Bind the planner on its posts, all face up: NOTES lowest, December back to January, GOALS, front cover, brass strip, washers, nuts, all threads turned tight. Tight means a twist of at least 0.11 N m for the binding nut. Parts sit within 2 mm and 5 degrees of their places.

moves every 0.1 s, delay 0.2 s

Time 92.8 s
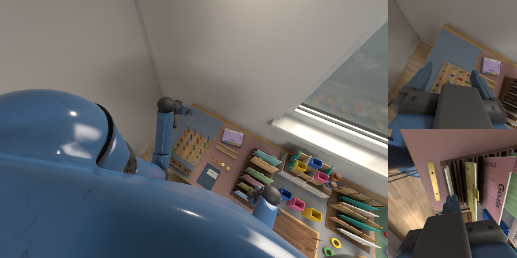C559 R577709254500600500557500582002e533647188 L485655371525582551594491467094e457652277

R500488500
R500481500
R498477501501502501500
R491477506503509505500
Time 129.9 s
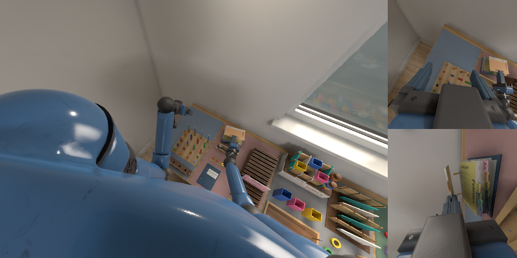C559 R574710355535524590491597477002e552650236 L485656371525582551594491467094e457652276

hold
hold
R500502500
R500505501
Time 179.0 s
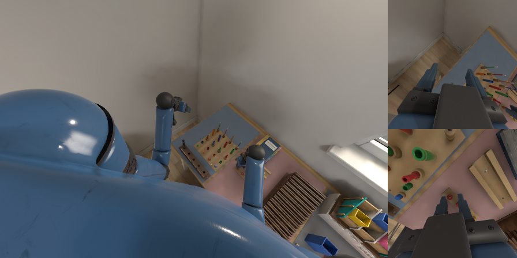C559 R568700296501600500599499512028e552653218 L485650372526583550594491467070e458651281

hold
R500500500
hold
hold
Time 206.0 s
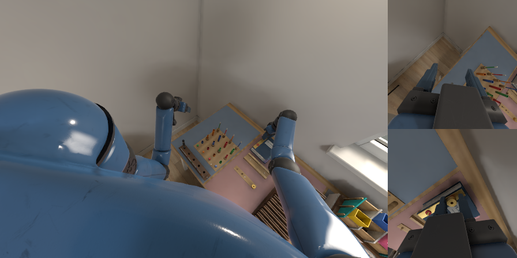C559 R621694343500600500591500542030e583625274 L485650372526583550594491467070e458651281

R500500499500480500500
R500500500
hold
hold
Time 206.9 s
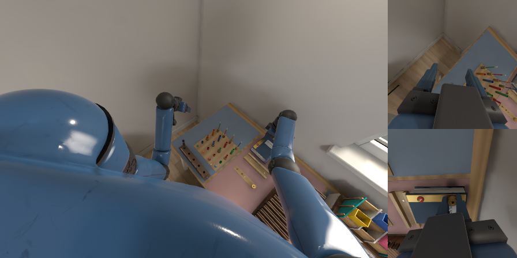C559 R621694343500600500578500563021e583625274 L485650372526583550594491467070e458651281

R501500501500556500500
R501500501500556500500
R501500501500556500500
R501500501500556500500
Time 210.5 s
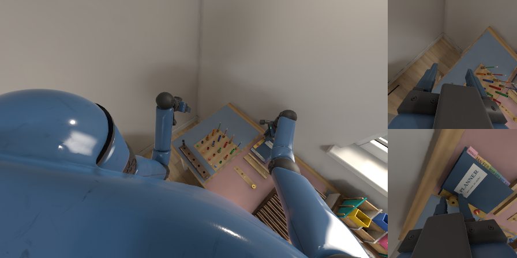C559 R621694343500600500502500400030e583625274 L485650372526583550594491467070e458651281

R499500500500445500500
R499500500500445500500
R500499500500446500500
R500499500500446500500
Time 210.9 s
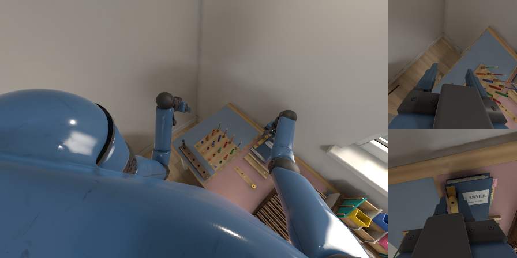C559 R621694343500600500576500435030e583625273 L485650372526583550594491467070e458651281

R500500500500445500500
R500500500500445500500
R500499500500445500500
R500500499500445500500
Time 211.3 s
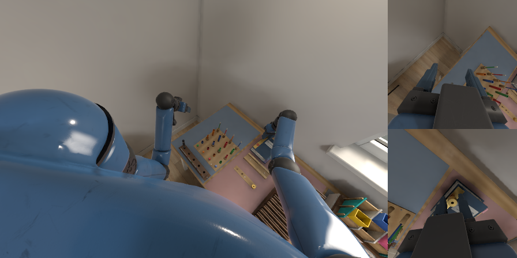C559 R621694343500600500599500512030e583624274 L485650372526583550594491467070e458651281

R500500499501449500481
R500500500501468500500
hold
hold
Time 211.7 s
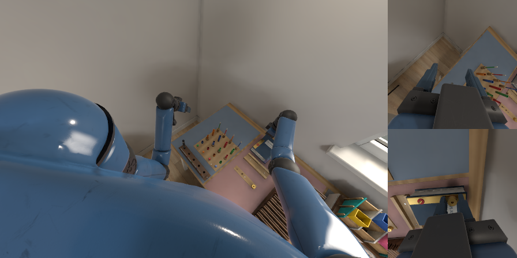C559 R621694343499600500569500572024e583625273 L485650372526583550594491467070e458651281

R500499500500500499500
hold
R500499500500504500500
R500499500500523500500
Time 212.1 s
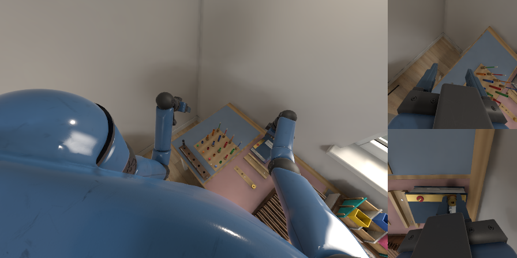C559 R621694343500600500568500573020e582625273 L485650372526583550594491467070e458651281

R500499500500544500500
R500499500500553500500
R500499500500555500500
R500499500500555500500
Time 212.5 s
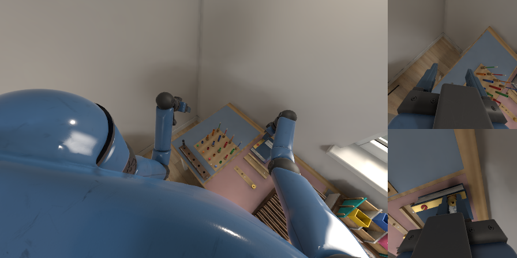C559 R621694343500600500596500527020e583625273 L485650372526583550594491467070e458651281

R500499501500555500500
R501499501500555500500
R501499500500555500500
R500499500501555500500
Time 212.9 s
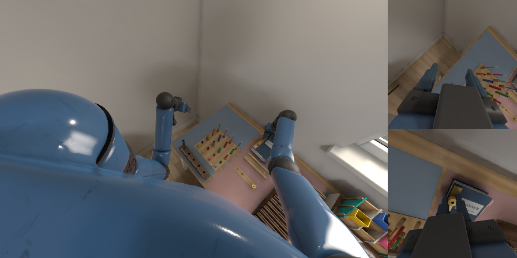C559 R621694343500600500579500438020e583625274 L485650372526583550594491467070e458651281

R500499500500555500500
R500499500500555500500
R500499500500555500500
R500499500500555500500
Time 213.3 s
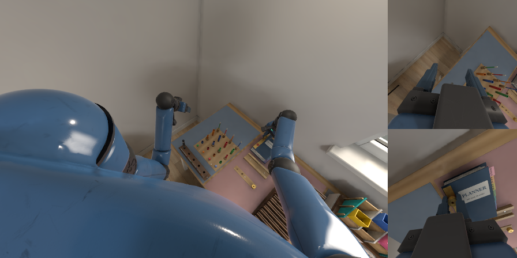C559 R621694343500600500517500401020e583625274 L485650372526583550594491467070e458651281

R500499500500555500500
R500499500500555500500
R500499500500555500500
R500499500500555500500
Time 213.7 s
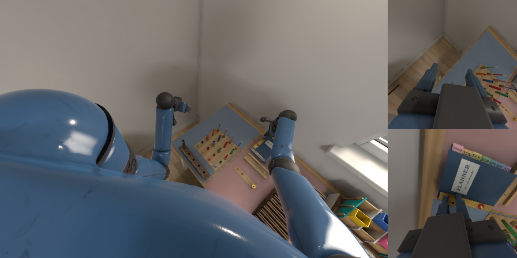C559 R621694343500600500438500421020e583625273 L485650372526583550594491467070e458651281

R500499500500555500500
R500499500500555500500
R500499500500551500500
R500499500500532500500
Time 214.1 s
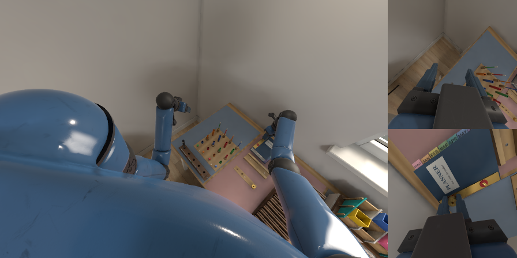C559 R621694343500600500400500493020e583625273 L485650372526583550594491467070e458651281

hold
hold
R500499500500500500500
R501499500500500500510
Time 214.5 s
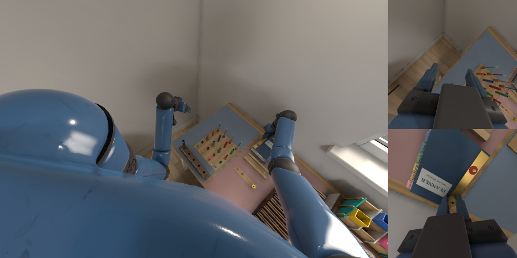C559 R621694343500600500402500521020e583625273 L485650372526583550594491467070e458651281

hold
hold
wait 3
R499500500500496500500
R499500500500477500500
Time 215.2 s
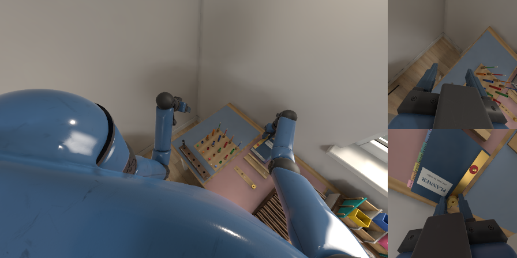C559 R621694343500600500402500521030e583625273 L485650372526583550594491467070e458651281

R499500500500456500500
R500500500500447500500
R500500500500445500500
R500500500500445500500
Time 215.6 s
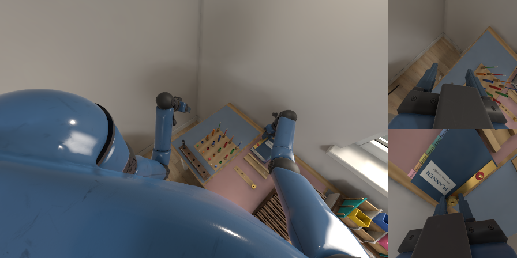C559 R621694343500600500403500476030e583625274 L485650372526583550594491467070e458651281

R500499499500445500500
R500499499500445500500
R500500500500445500500
R500500500500446500500
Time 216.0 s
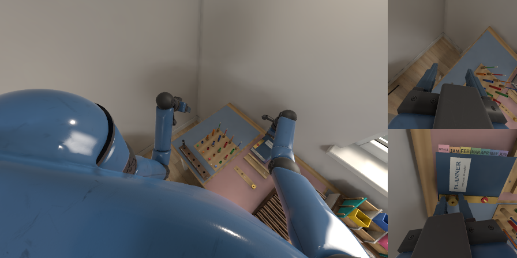C559 R621694343500600500452500412030e583625273 L485650372526583550594491467070e458651281

R500499500500446500500
R500500500500445500500
R500500500500445500500
R500500500500445500500
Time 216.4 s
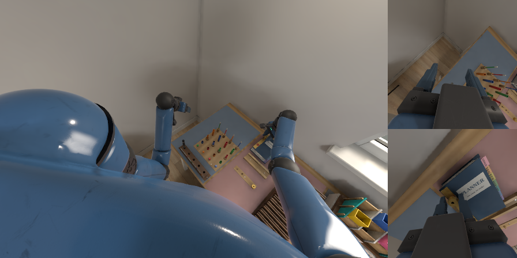C559 R621694343500600500532500405030e583625274 L485650372526583550594491467070e458651281

R500499500500445500500
R499499499500445500500
R499500499500445500500
R500500500500445500500
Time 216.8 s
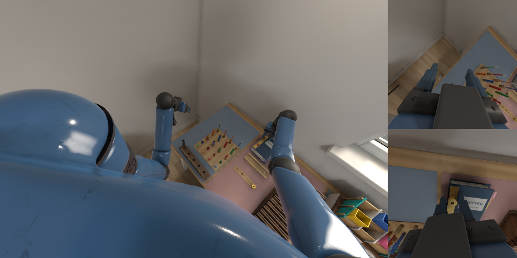C559 R621694343500600500592500461030e583625273 L485650372526583550594491467070e458651281

R500499500500445500500
R500499500500445500500
R500500500500449500481
R500500500500468500500
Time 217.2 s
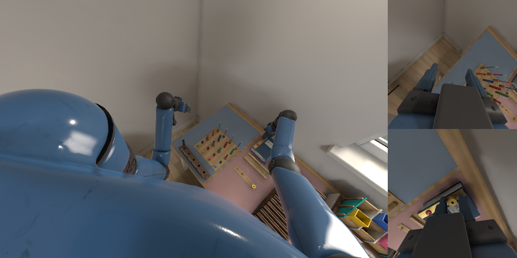C559 R621694343500600500586500551030e583625274 L485650372526583550594491467070e458651281

hold
hold
hold
hold
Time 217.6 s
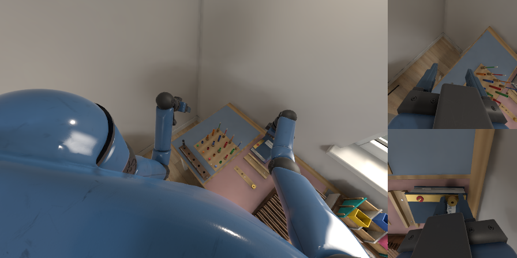C559 R621694343500600500568500573021e583625274 L485650372526583550594491467070e458651281

R500500500500504500500
R500500500500523500500
R500500500500544500500
R500500500500553500500
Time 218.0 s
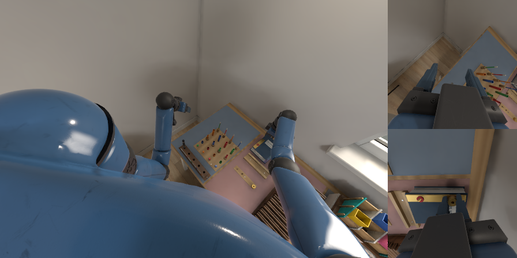C559 R621694343500600500573500568020e583625274 L485650372526583550594491467070e458651281

R500500500500554500500
R500500500500555500500
R500500500500555500500
R500500500500555500500
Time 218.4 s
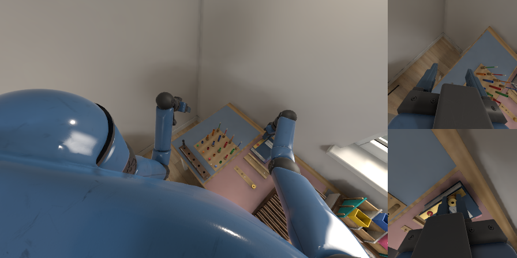C559 R621694343500600500600500496020e583625274 L485650372526583550594491467070e458651281

R500500500500555500500
R500500500500555500500
R500500500500555500500
R500500500500555500500
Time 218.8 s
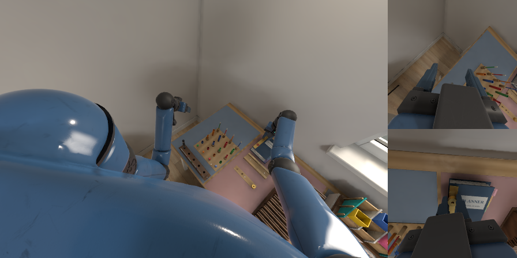C559 R621694343500600500564500423020e583625273 L485650372526583550594491467070e458651281

R500500500500555500500
R500500500500555500500
R500500500500555500500
R500500500500555500500
